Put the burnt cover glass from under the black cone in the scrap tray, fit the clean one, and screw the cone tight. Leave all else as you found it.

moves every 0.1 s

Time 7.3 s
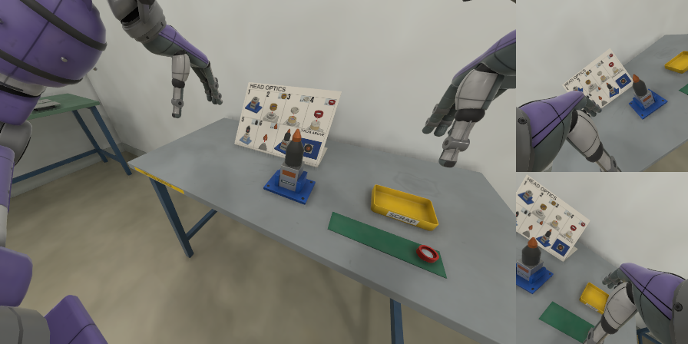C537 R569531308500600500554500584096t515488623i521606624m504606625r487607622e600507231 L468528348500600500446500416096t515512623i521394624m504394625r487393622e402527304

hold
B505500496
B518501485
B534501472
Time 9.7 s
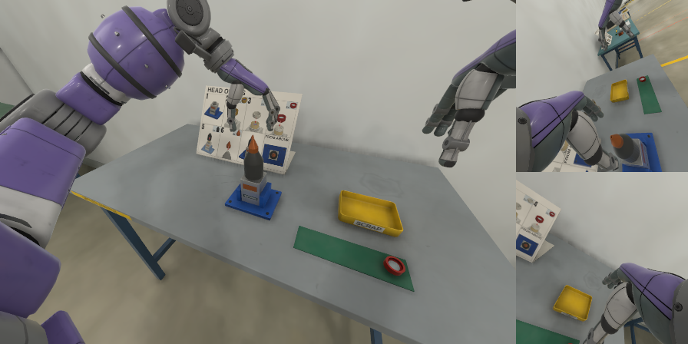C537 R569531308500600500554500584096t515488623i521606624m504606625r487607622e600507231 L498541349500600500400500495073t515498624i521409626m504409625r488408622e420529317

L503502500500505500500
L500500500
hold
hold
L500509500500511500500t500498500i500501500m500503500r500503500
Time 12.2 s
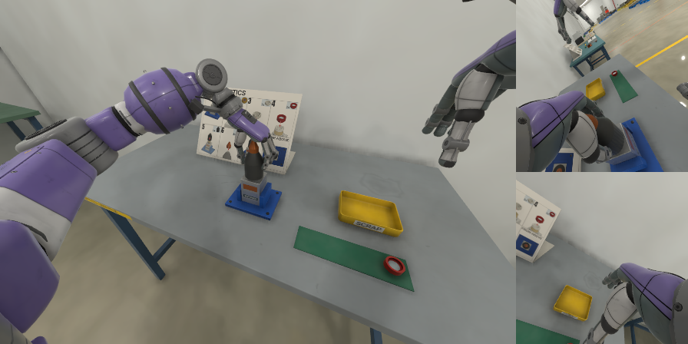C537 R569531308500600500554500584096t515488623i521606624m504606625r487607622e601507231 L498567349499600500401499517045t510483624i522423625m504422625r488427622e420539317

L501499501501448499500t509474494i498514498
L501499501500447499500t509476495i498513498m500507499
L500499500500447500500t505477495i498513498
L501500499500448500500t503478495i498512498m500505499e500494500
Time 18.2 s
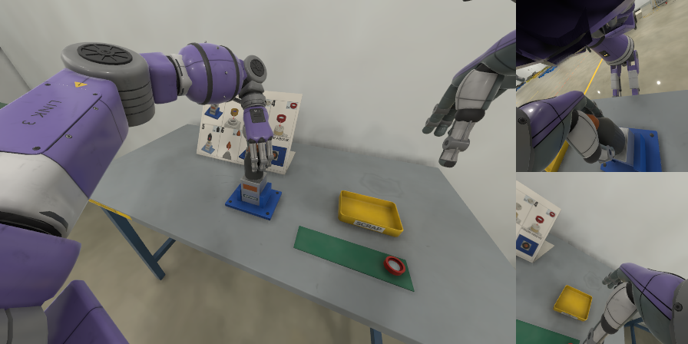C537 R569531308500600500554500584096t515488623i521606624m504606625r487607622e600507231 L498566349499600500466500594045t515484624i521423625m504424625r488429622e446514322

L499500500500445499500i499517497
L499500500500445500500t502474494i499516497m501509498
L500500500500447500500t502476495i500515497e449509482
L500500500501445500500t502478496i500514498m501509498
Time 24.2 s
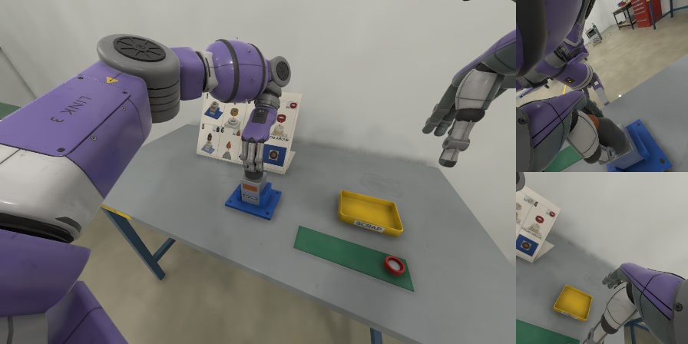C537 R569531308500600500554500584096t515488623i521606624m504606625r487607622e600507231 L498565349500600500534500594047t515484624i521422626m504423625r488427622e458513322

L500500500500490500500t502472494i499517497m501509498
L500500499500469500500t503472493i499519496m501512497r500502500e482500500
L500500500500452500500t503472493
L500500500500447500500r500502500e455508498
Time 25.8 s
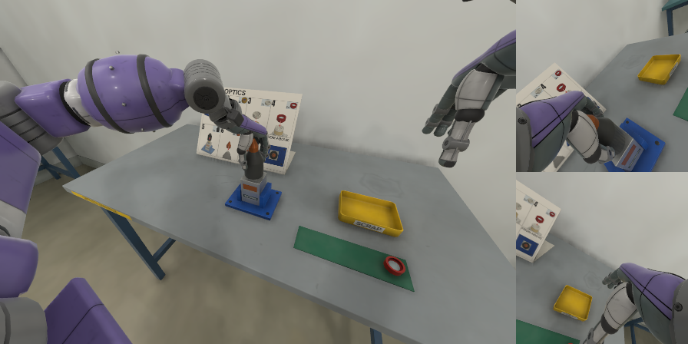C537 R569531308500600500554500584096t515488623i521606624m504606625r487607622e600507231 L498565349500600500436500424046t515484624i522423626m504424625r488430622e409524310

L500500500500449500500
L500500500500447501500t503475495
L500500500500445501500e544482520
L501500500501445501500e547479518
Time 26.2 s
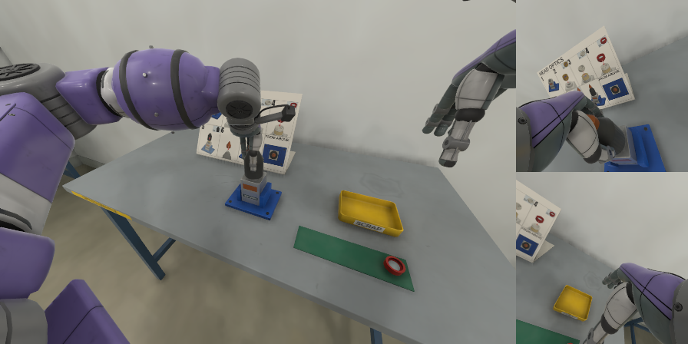C537 R569531308500600500554500584096t515488623i521606624m504606625r487607622e600507231 L498565349501600499509499400046t515484624i522423626m504424625r488430622e421520316

L500500500501445501500
L501500500500446501500e549482511
L501500500499447502500e548476505
L500500500499445502500e548473500
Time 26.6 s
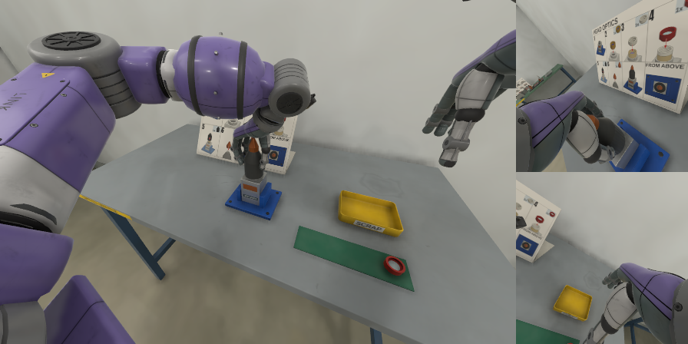C537 R569531308500600500554500584096t515488623i521606624m504606625r487607622e600507231 L498565349501600500577499437046t515484624i522423626m504424625r488430622e442511321

L500500500500446501500e543480498
L500500500500445501500e540487498
L500500500500446501500t503478496i499514498m500508498e533493498
L500500500500463501500t501490499i499506499m500504499
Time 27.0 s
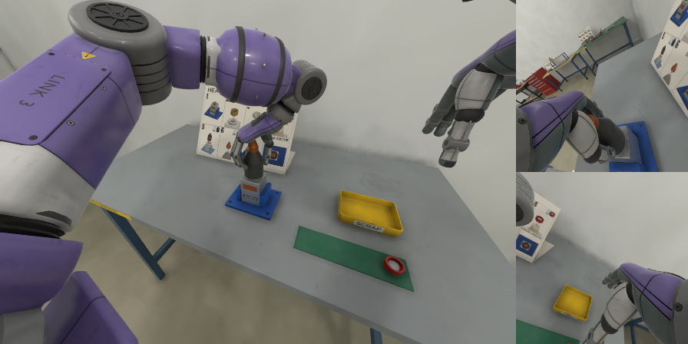C537 R569531308500600500554500584096t515488623i521606624m504606625r487607622e600507231 L498565349500600500600500510046t515484624i521423626m503424625r488430622e457505320

Lt499500500i500499500m500499500
L500500500500499500500t500501500r500499500
L500500500500503500500t500501500i500498500m500498500r500498500
L500500500500518500500t500502500i500498500m500498500r500497500
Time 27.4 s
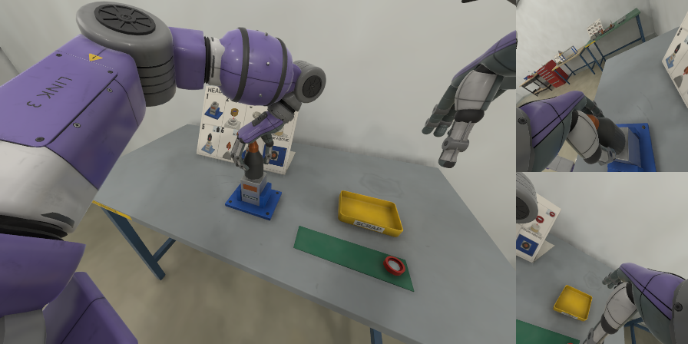C537 R569531308500600500554500584096t515488623i521606624m504606625r487607622e600507231 L498566349500600500599500511051t515487624i521421626m503422626r488429622e459505320

L500500501500538500500t500503500i500496500m500496500r500495500e484490496
L500500500500550500500t500507500i500492500m500492500r500486500
L500499500500554500500i500494500r500486500
L500500500500554500500t500503500
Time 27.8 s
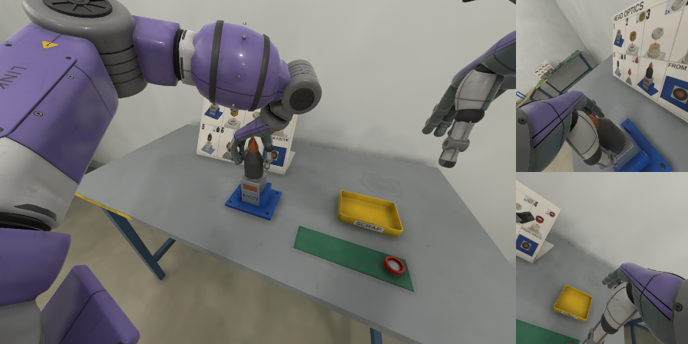C537 R569531308500600500554500584096t515488623i521606624m504606625r487607622e600507231 L498565349500600500581500442064t515493624i521413626m503414626r488415622e449502318

L500500500500554500500e454511497
L500500499500553500500e450525498
L500500499499553499500e447534496
L499500500499553500500e449536492
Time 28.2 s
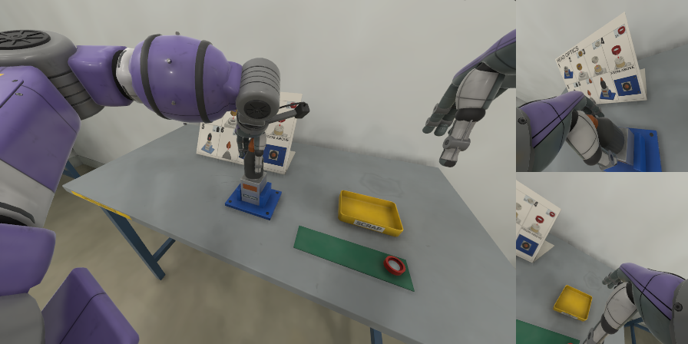C537 R569530308500600500554500584096t515488623i521606624m504606625r487607622e600507231 L498565349500600500514500401064t515493624i521413626m503414626r488413622e429511317

L499500501500552500500
L499501501500552499500
L499501500499553499500
L499500500499551499500
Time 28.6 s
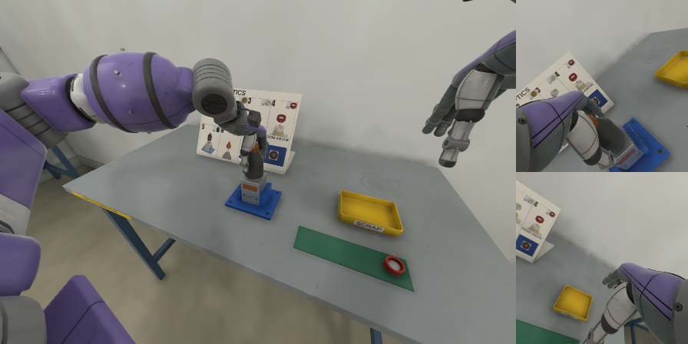C537 R569531308500600500554500584096t515488623i521606624m504606625r487607622e600507231 L498565349499600500440499420064t515493624i521413626m503414626r488413622e412522311

L499500501499549499500e486508491
L500501501499549499500
L500500501499549499500
L500500501499549499500e514499510
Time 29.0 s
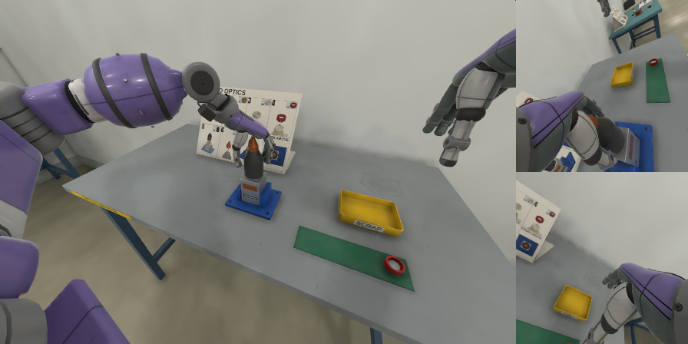C537 R569530308500600500554500584096t515488623i521606624m504606625r487607622e600507231 L497565349499600501402499481064t515493624i521413626m503414626r488413622e409525310

L500500501499550500500
L501500501499552500500
L501500501499554500500e540498521
L501500500499554500500
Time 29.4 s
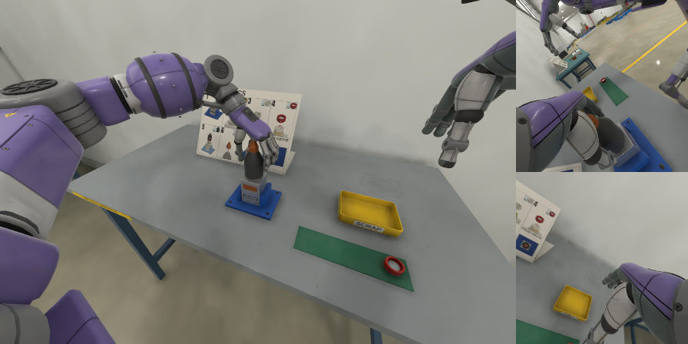C537 R569531308500600500554500584096t515488623i521606624m504606625r487607622e600507231 L498566349500600501416500555064t515493624i521413626m503414626r488413622e422524317

L501500500500554500500e551496519
L501501499500554501500
L501500500500553501500
L501500500500551501500t500497500i500503500m501503500r500503500e548495507
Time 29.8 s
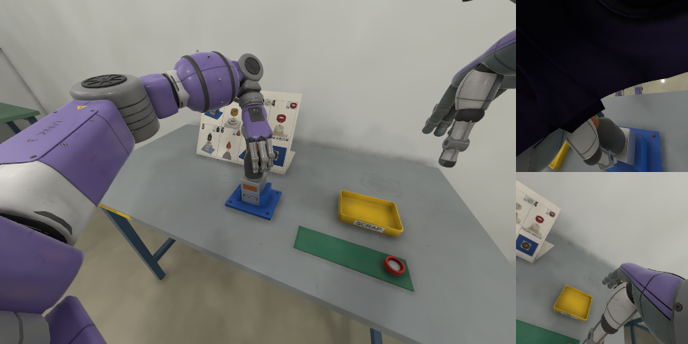C537 R569531308500600500554500584096t515488623i521606624m504606625r487607622e600507231 L498566349501600500490500600063t515492624i521414626m504414626r488414622e448523324

L501501499500544502500t500493500i499503500m501502500e539480500
L500500499500539502500t500499500i499500500r500501500e534467494
L499498500500531501500t500495500i500504500m500505500r500505500e526471493
L499498501501517501500t500496500i500510500m500509500
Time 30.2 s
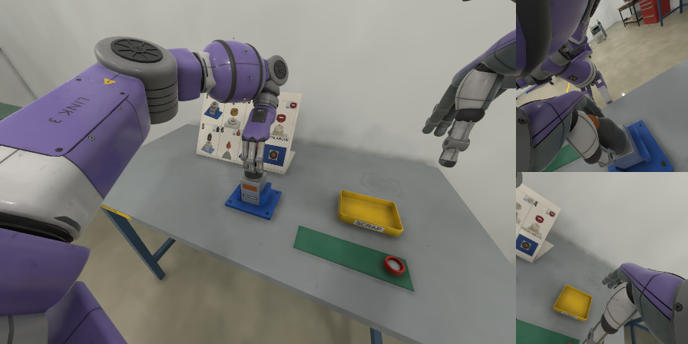C537 R569531308500600500554500584096t515488623i521606624m504606625r487607622e600507231 L498565349500600500532500595055t515488625i521417626m504418626r488418622e457513323

L499500501501506501500i500510500m500505500r500505500
Lt500501500i500505500m500506500r500505500
L500500500500500500500t501492499i500504499m500502499r500507500
Lt502480497i500510498m500505498
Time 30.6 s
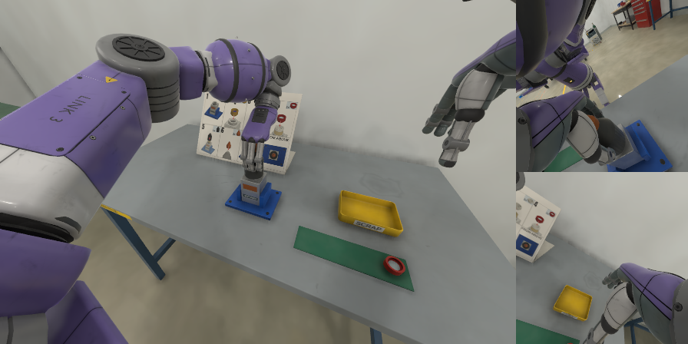C537 R569531308500600500554500584096t515488623i521606624m504606625r487607622e600507231 L498565349500600500534500594048t515486624i521422625m504423625r488425622e458513322

Lt503470494i500515497m500507498
L500500500500490500500e497498500
L500500500500469500500t503471493i499518497m500510498r500503500
L500500500500453500500
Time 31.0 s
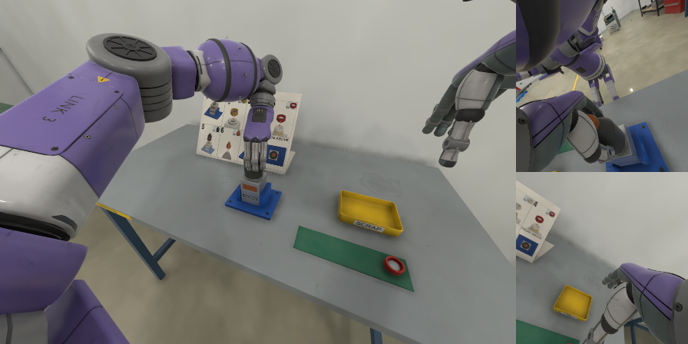C537 R569531308500600500554500584096t515488623i521606624m504606625r487607622e600507231 L498565349500600500505500600046t515484624i521422625m504423625r488428622e455513322

L499500500500449500500e456510499
L500500500500447499500
L500500500500446499500e444513491
L500500500500445499500t503474494
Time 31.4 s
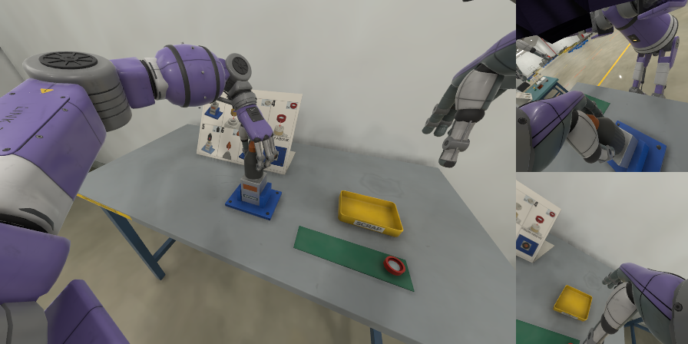C537 R569531308500600500554500584096t515488623i521606624m504606625r487607622e600507231 L498565349499600500433499575046t515483624i521422626m504423625r488430622e435516321

L500500500500445499500t502475494i500517497m500509498
L500500500500447499500t502477495i500516497
L500500500500447499500t502478495i499515497m501508498e459510480
L500500500500448500500
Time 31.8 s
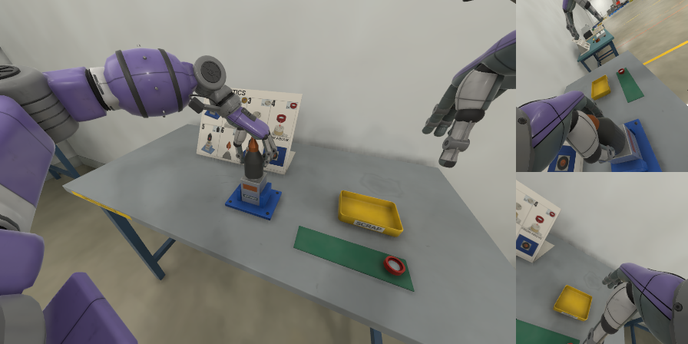C537 R569531308500600500554500584096t515488623i521606624m504606625r487607622e600507231 L498565349499600500400499505046t515484624i521423625m504424625r488430622e415520313

L500500500500450500500t502478496i499514498
L500501499500453499500t502476495i499516497e485509491
L500500499500454499500t502473494e491512496
L500500500500454500500m500509498e501510503
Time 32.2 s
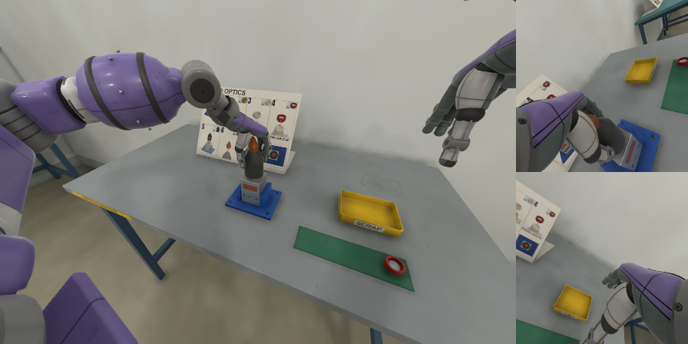C537 R569531308500600500554500584096t515488623i521606624m504606625r487607622e600507231 L498565349500600500421500439046t514484624i521422625m504423625r488430622e408523309

L500500500500451500500t503473494i499517497
L500501500500449500500
L500500500500447501500
L500500500500446501500e540481519
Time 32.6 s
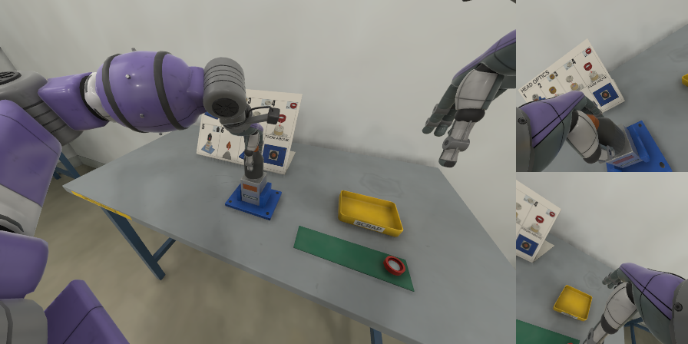C537 R569531308500600500554500584096t515488623i521606624m504606625r487607622e600507231 L498565349501600500484500401046t515484624i521422625m504423625r488430622e416522314

L501500500500446501500
L500500500500447501500e550482516
L500500500500447501500e548483512
L500499500499447501500t503475494i500516497e548477506
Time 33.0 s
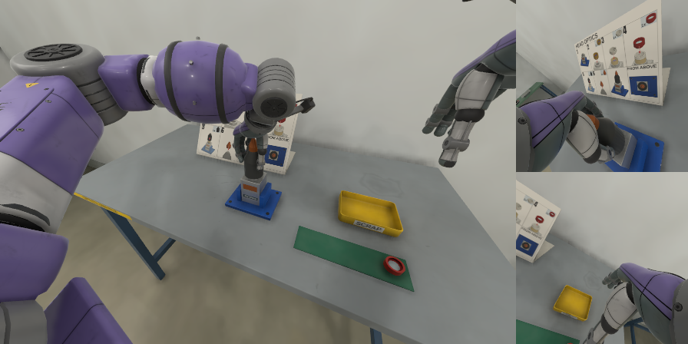C537 R569531308500600500554500584096t515488623i521606624m504606625r487607622e600507231 L498565349501600500558500419046t514484624i521423625m504423625r488430622e435514320

L500499500499446502500e547474501
L500498500499446502500e544479499
L500497500500450501500e537484497
L500496500500456500500
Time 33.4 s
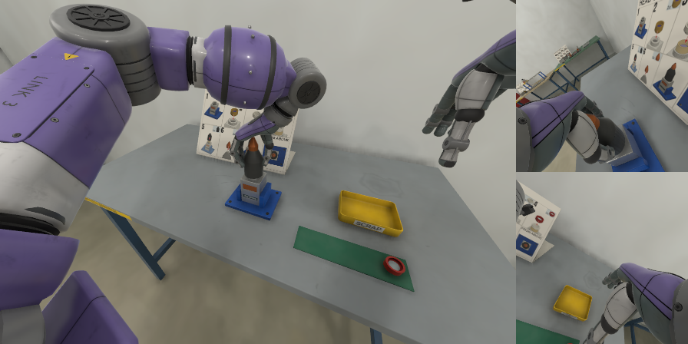C537 R569531308500600500554500584096t515488623i521606624m504606625r487607622e600507231 L498564349500600501598500481046t515484624i521423625m504424625r488430622e452505320

L500495500500464500500t503476495i499515497m500508498e522496499
L500494500499471500500e517493497
L500495499500482500500e512494498
L500497499
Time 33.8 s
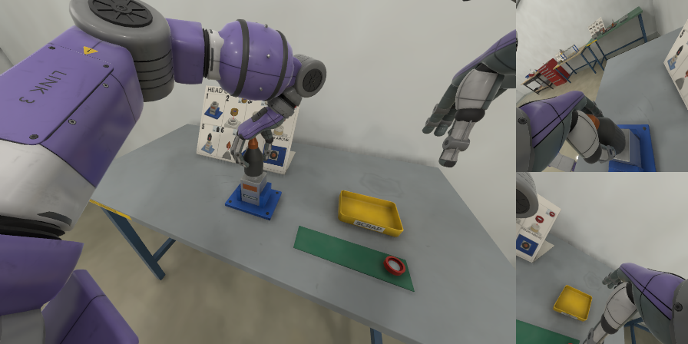C537 R569531308500600500554500584096t515488623i521606624m504606625r487607622e600507231 L498563349500600500599500517046t516484624i521422625m504424625r488430622e459504319

hold
L500498500t501475495i500516497m501508498
Rt500501501i500499501m500498500r500498500 L500498500500501500500
Rt500507501i500493501m500493500r500493500 L500492500500514500500
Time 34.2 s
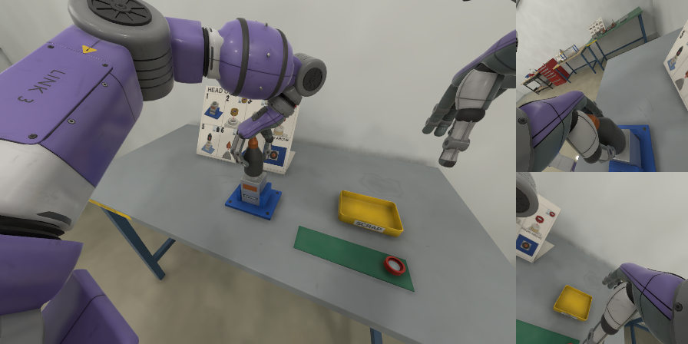C537 R569531308500600500554500584096t515489623i521604625m504605625r487605622e600507231 L498562349500600500599500513046t516484624i521422625m504424625r488430622e459503319

Rt500511501i500488501m500488500r500488500 L500483500500531500500
Rt500515501i500486501m500488500r500488500 L500474499500537501500
R499500500t500513500i500488500m500488500r500488500 L500469499500534501500e482482490
R493502504500498500500t500512500i500489500m500488500r500488500 L499463501500529500500e482481489
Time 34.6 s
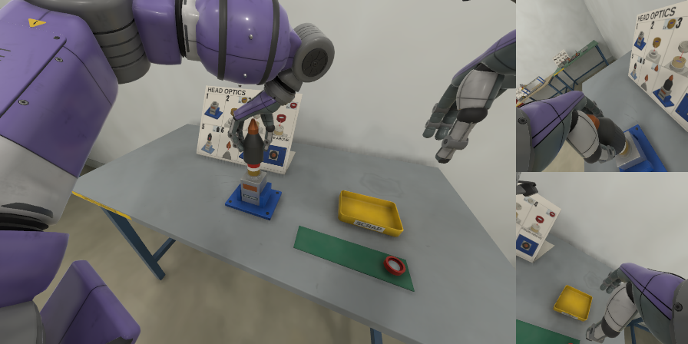C537 R568531308500600500553500585068t515506624i521587626m504589625r488589622e600507231 L498551349500600500593501463046t516484624i521422625m504424625r488430622e453497316

R484504509500496500500t500506500i500491500m500489500r500490500 L496459504500525500500e480483489
R473507515500494500500t500506500i500496500m500495500r500495500 L484469514500520500500e475492492
R463510521500492500500t500503500m500499500r500497500 L471485525500516500500t500476495e468503496
R457512525500490500500t501515498i500493499m500497499 L463495533500513500500e464515501
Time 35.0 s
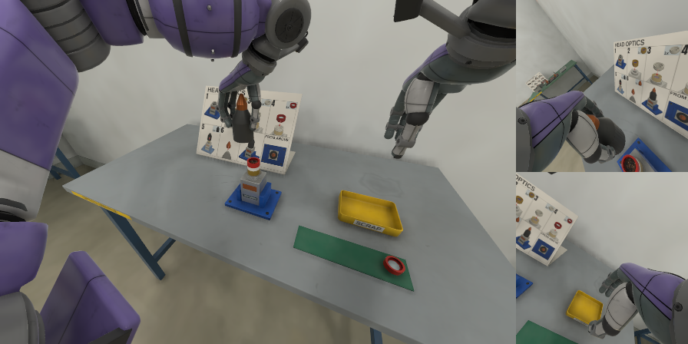C537 R555534316500600500544500590054t515513624i521581626m504582625r488582622e595507238 L489540357500600500579500438046t515484624i521423625m504424625r488430622e442494313

R454512526500489500500t500501500i500499500m500498500 L462499534500511500500e467519502
R455512525500488500500 L462501534500508500500e472522503
R455512524501487500500 L463501533500506500500e476521502
R455512525501487500500 L464501532500504500500e481520502
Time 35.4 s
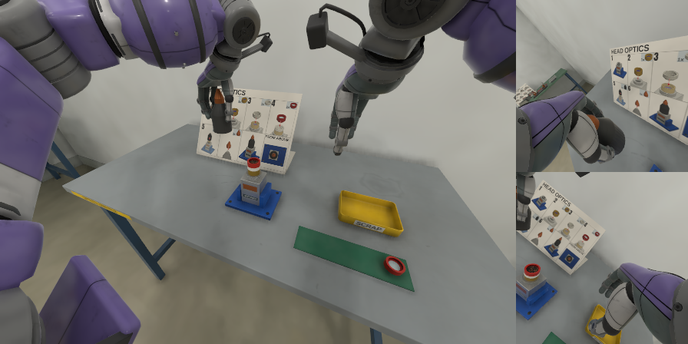C537 R536539327500600500527500596051t515514624i521580626m504580625r488581622e585508251 L473541372500600499571500430046t514484624i521423625m504423625r488430622e429503314

R454513526500486500500 L465501531501502500500
R455512525501486500500 L474501524
R454512525501486501500 L482499516
R454512525501487501500e464502519 L491499508
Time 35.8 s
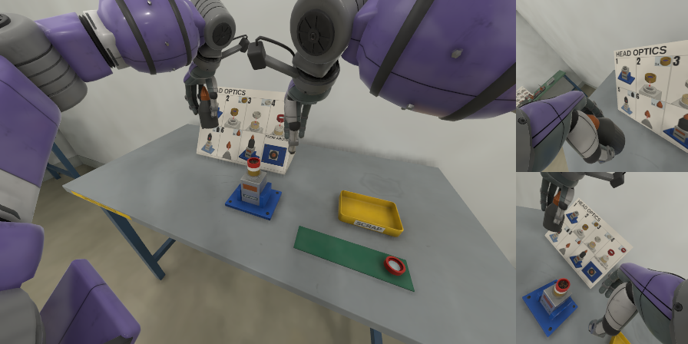C537 R516545338500600499507501600052t515514624i521580626m504580625r488581622e571511262 L463541381500600500570500429046t514484624i521423625m504423625r488430622e425508314

R455512525501488500500e460493515
R457513524501489500500e460496513
R461514522501490501500e462507514 Lt503476495
R474516515501492501500e477511509
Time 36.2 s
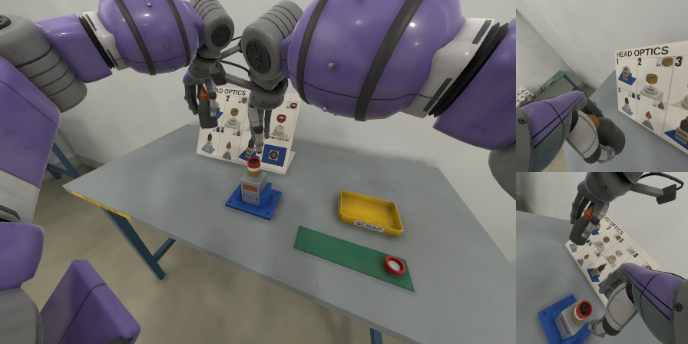C537 R499551348500600499491501600052t515514624i521580626m504580625r488581622e554511268 L463541381500600500570500429046t515484624i521423625m504424625r488430622e425508314

R488518508501494500500 L501499500500501500500
R497512503
hold
hold
hold
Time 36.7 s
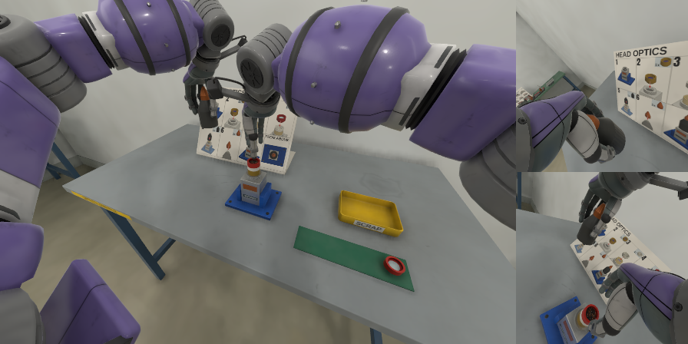C537 R497555349500600500487500599052t515514624i521580626m504580625r488581622e551514270 L463541381500600500570500428046t515484624i521423625m504424625r488430622e424508314

hold
R500507499
R499514498
R499518498
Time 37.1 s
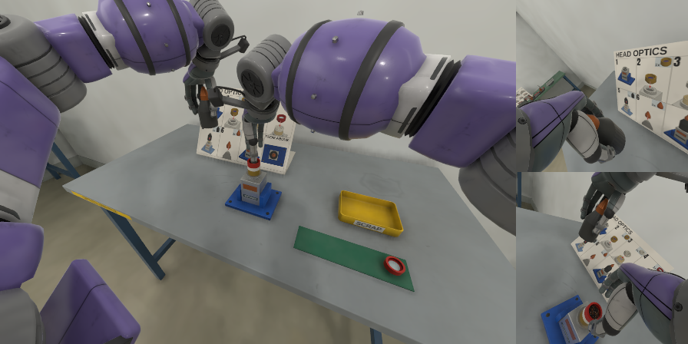C537 R497559349500600500487500599052t515514624i521580626m504580625r488581622e552516270 L463541381500600500570500428046t515484624i521423625m504424625r488430622e424508314

R500518499
R500516499
R500513500
R500507500
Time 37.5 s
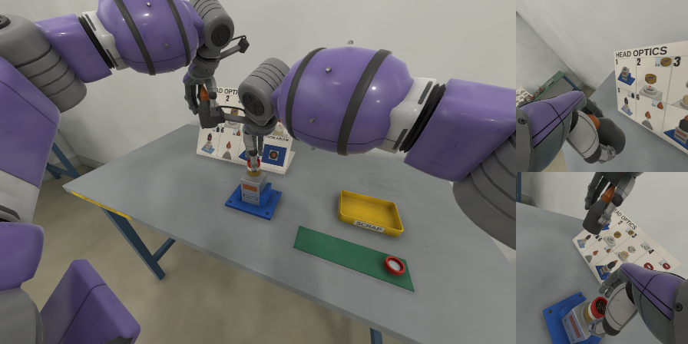C537 R497565349500600500487500599052t515514624i521580626m504580625r488581622e553519270 L463541381500600500570500428046t515484624i521423625m504424625r488430622e424508314

hold
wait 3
Rt500505500i500494500m500494500r500494500
Rt500511500i500489500m500489500r500489500
Rt500511500i500488500m500488500r500488500
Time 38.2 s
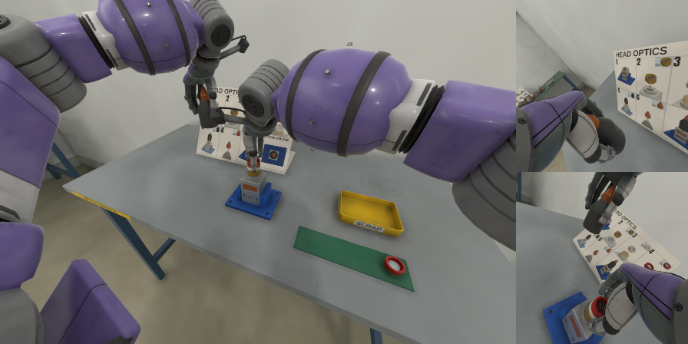C537 R497565349500600500487500599041t515518624i521574626m504574625r488575622e553519270 L463541381500600500570500428046t515484624i521423625m504424625r488430622e424508314

Rt500511500i500494500m500495500r500493500
Rt500503500i500494500m500498500r500495500
Rt500502499i500497499r500494500
Rt501507498i500494498m500496499
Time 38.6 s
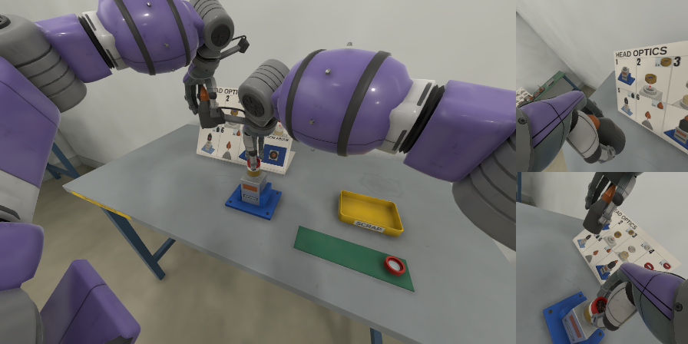C537 R497565349500600500487500599031t515523625i521568626m504570626r488566622e553519270 L463541381500600500570500428046t515484624i521423625m504424625r488430622e424508314

Rt501513496i500493497m500495498
hold
Rt501514497i499492499m500495499r500499500
Rm500494499
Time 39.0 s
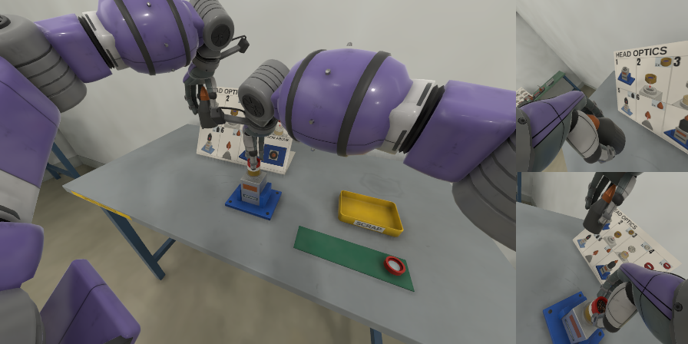C537 R497565349500600500487500599028t515525624i521567625m504569625r488563622e553519270 L463541381500600500570500428046t515484624i521423625m504424625r488430622e424508314

Ri499491498 Lt501475495i498516497
hold
R500497500500501500500
R500492500500503500500
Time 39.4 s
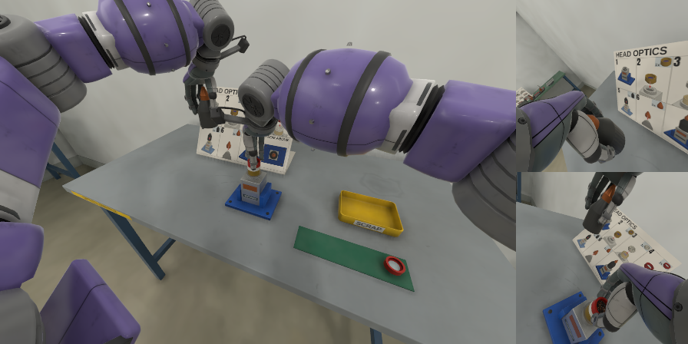C537 R497565349500600500488500599028t515524624i521567625m504568626r488562622e553519270 L463541381500600500570500428046t515484624i520422625m504424625r488430622e424508314

R501483499500506500500
R502475499500509500500
R514478497500511500500
R533492493500513500500
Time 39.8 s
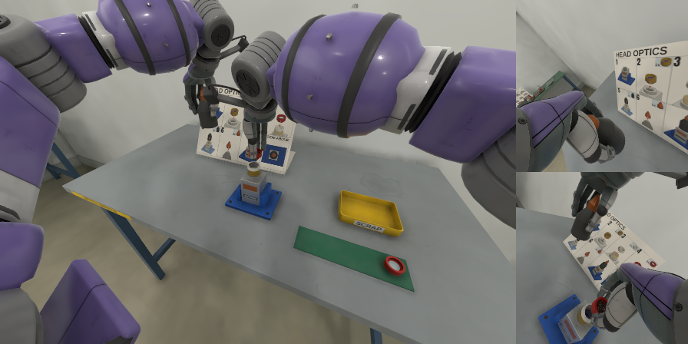C537 R499557348500600500500500600028t515524624i521567625m504568626r488562622e552513269 L463541381500600500570500428046t515484624i520422625m504424625r488430622e425508314

R547505490500515500500
R552511489500516500500
R551513489499517500500
R552514488499518500500
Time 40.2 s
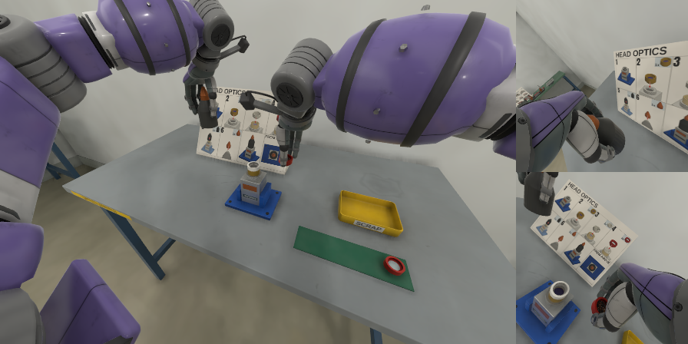C537 R520560344500600500524500597028t515524624i521567625m504568626r488562622e567513264 L463541381500600500570500428046t515484624i520422625m504424625r488430622e424508314

R550513489500518500500
R551513489500518500500
R550513489499518500500 Lt500475494i500516497
R551514488499519500500
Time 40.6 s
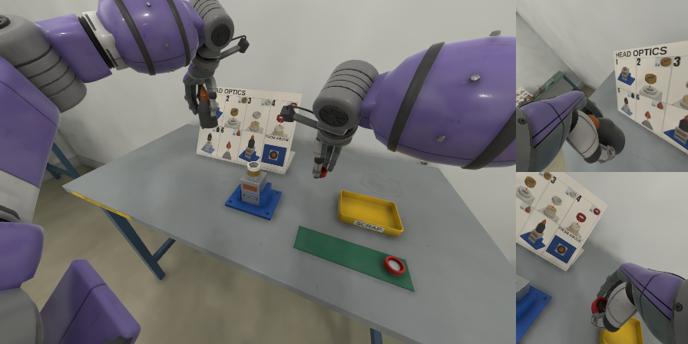C537 R542566339499600500549500587028t515524624i521567625m504568626r488562622e579514258 L463541381500600500570500428046t515484624i520422625m504424625r488430622e424508314

R550514489500518499500
R552514489500518499500
R551513489499516500500
R551513489500515500500
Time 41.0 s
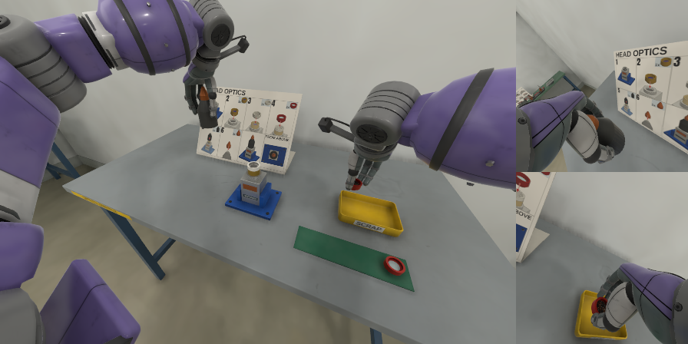C537 R564572334499600500570500572028t515524624i521567625m504568626r488562622e588517252 L463541381500600500570500428046t514484624i521422625m504423625r488430622e424508314

R546519489500514499500
R536528491500512500500
R523530495500510500500t500513497i500492498m501494498
R511527498500508500500
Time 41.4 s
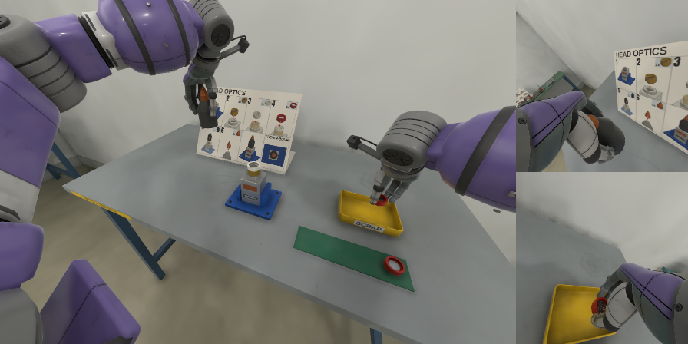C537 R580583330499600500582501557028t515524624i521567625m504568626r488562622e593522248 L463541381500600500570500428046t514484624i521422625m504423625r488430622e424508314

R502516500500504499500
hold
R500501500500501500500
hold
